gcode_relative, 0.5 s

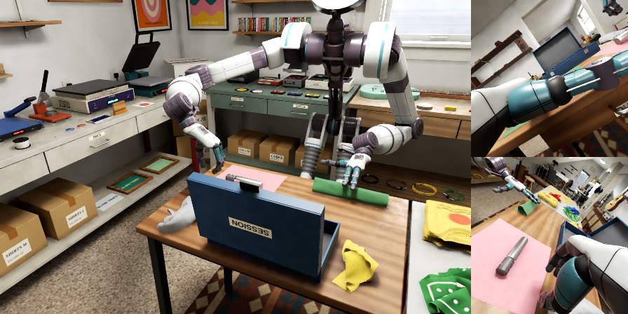R 732 -299 918, 0 0 -100, 11 99 0, 44, tips 21 26 153, 30 90 155, 6 90 154. L 470 189 782, 48 3 -88, -88 -2 -48, 119, tips 154 -2 40, 37 -176 122, 6 -187 129. Base. Camera 1655 294 1456, -80 -42 -42, -45 89 -2

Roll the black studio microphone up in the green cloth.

T1 G91 G1 X0.0 Y0.0 Z0.0 A0.0 B0.0 C0.0 S44.3
T2 G91 G1 X0.8 Y-0.2 Z-6.7 A-0.2 B-1.0 C-2.0 S118.8
